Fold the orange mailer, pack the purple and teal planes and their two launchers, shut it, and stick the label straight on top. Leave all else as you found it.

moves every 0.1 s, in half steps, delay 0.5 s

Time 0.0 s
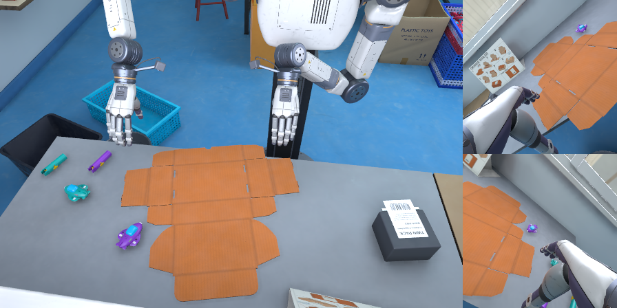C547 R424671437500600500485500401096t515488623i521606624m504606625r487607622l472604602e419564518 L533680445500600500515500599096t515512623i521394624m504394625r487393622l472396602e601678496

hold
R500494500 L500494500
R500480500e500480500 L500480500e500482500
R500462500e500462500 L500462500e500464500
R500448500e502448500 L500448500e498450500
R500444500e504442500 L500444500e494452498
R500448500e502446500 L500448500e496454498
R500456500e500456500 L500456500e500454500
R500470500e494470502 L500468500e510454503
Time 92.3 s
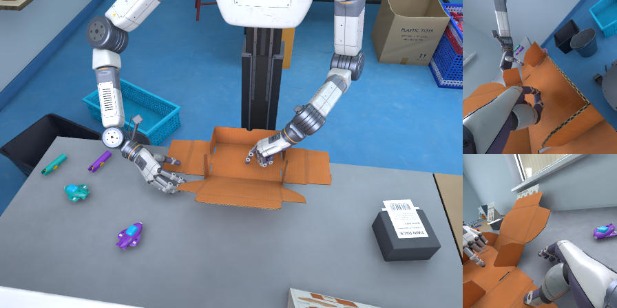C547 R455706422580558514525489404082t515498625i521594627m504596625r487596622l473598606e401630498 L525709431495598483600504491000t533422595i528390621m505460564r490462558l478462555e596661501

R560504497t501517498i500492500m500494499r499499500l498498501e523526506 Li503507502
R541494513t499486500i500501499m500503500r499499500l498498501e507510515
R528482528500500498500t499481501i500502499m500503501r499496500l497495502e492498529
R519480533496500496500i501502499m500503501e493500537
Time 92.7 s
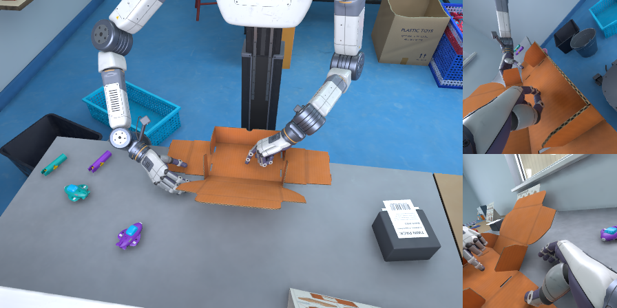C547 R461706421580559513525488404075t515503625i521593626m504591625r488592621l474595607e404633500 L525709431495598483600504491000t533422595i528390621m505460564r490462558l478462555e596660501

R514488527492502495500t500497499i501498499m500499500r500496500l499496501
R514496521487502493500r500498500l501499500 Li501506502
R511500519487502493500t500503500i501500500m500497500r500497500l501498500e523524536
R509504517487502493500t500504501i501497501m500499500r500496500l500496500e527526538
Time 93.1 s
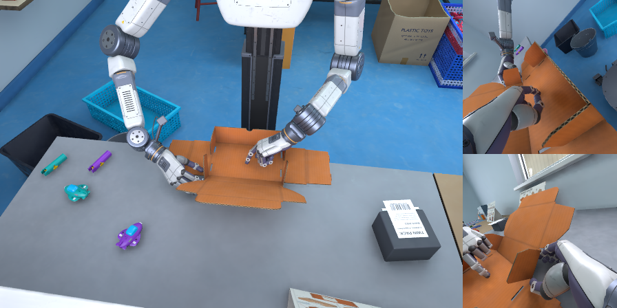C547 R473706421580559513524488404050t516521624i520587626m504585625r488592621l474594607e408638502 L525709431495598483600504491000t533422595i529390621m505460564r490462558l478462555e596661501

R505506518485504493500t500509500i500494501m500498500e531528542 Li500506502
R511504513475516494500t501518498i500488500m500496499e559546568
R517502507465532495500t502528495i500483499m500493499e593560593
R523506506472540496500i500486499
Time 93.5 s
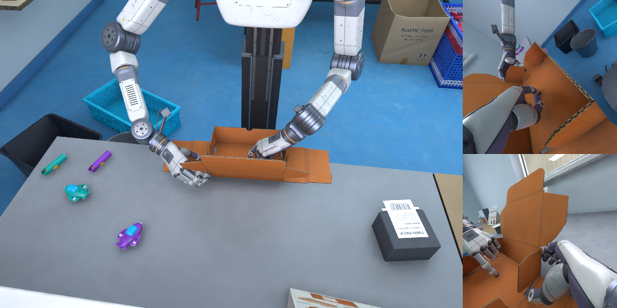C547 R475703426582557509522483404066t515507624i520588625m504587625r487587621l472588609e408639509 L525709431495598483600504491000t533422595i530391621m505460564r490462558l478462555e596661501

R523510506486538499500t501514496i500485498m500490499r500495500l500496500
R516516503496526500500t500501500i500491499m500491500r500488500l500488500 Li500506502
R508518501t499495502r500487500l500488500 L506510502
R504518502t499492503i501494500r500490500l500491500 L512474503501496492500
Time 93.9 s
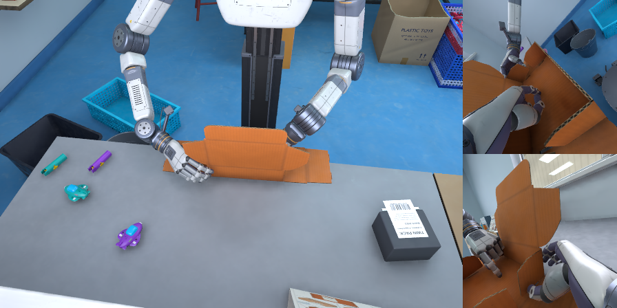C547 R477703428584554499517471406053t515517624i520586626m504584625r487583621l472584609e414645518 L525709431495598483599504491000t533422595i530391621m505460564r490462558l478462555e596661501

R502514502t499493502i501496500 L525432506503488492500
Rt500495502i500499501r500497500l500497500 L549406508506476496500i500502501e520494525
Ri500501500 L575412516512466499500i500496499e529490542
Rt501498501m500500501l499497500 L598432523518456501500i500495498e536484555
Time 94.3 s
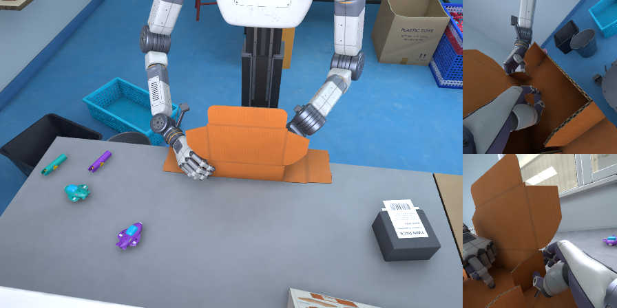C547 R481704428581551472494459409022t516537620i520575625m504573624r487578622l472579609e430652532 L525709431495598483599504491000t533422595i529390621m505460564r490462558l478462555e596661501

Ri500499500m500499501r500498500 L610450528524452504500e539478565
Rt500498500l499497500 L617474535531448508500i500498499e538474575
L617492539533448512500e532470580
L614506543535446515500e524468582
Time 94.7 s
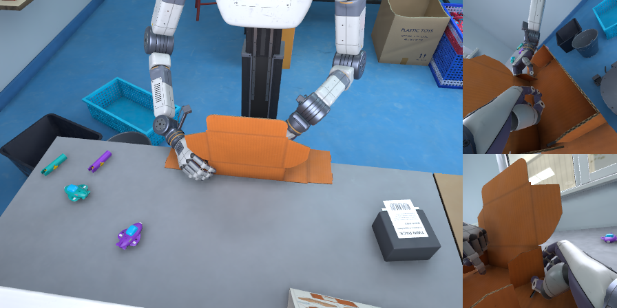C547 R481706428581551471493459409028t515529623i521572625m504571624r487568621l473571609e432654533 L529699433498599485600501498000t533422595i529396623m505460564r490462558l478462555e598660503

L608512546534444519500e513466585
L588516545532442526500e491470587
L566522545527442532500e472470584
L544526545523440536500e480462584
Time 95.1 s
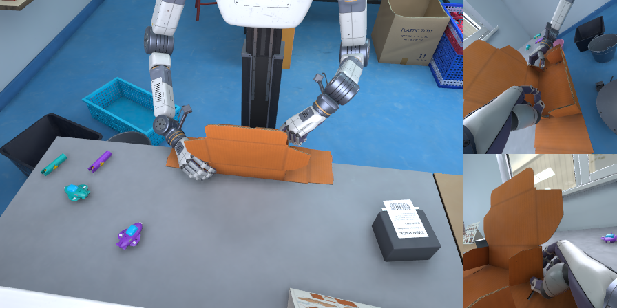C547 R481706428581551471494459409030t516527624i521572626m504570625r488566621l473570609e432653533 L549688438498600499596503529000t533422595i529391621m505460564r490462558l478462555e605656516

Rt499499501 L532528546519440539500e500450582
L524528546519440539500e502446578
L520528547517440541500e499444570
L517528545517440541500e499442564
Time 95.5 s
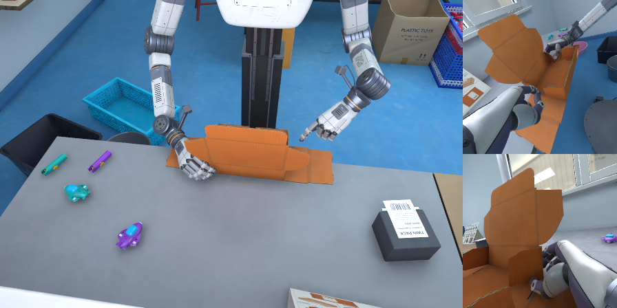C547 R481706428581551471494459409031t516526624i521572626m504570625r488565621l473570609e432654533 L569690448481597518578504562000t533422595i529390621m505460564r490462558l478462555e608650532

L516530547517440541500e502444556
L516530547517440539500e482456552
L516530547517442539500e449474546
L510520531510460525500e448490530
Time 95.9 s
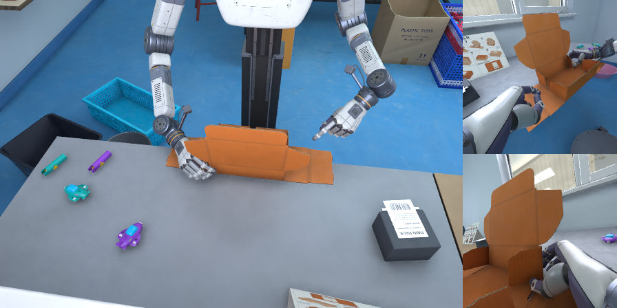C547 R481706428581551471494459409030t516526624i521572626m504570625r488565621l473570609e432654533 L575694457450585517546510588000t533422595i529390621m505460564r490462558l478462555e606642548

L503510514505480512500
hold
hold
L500500500
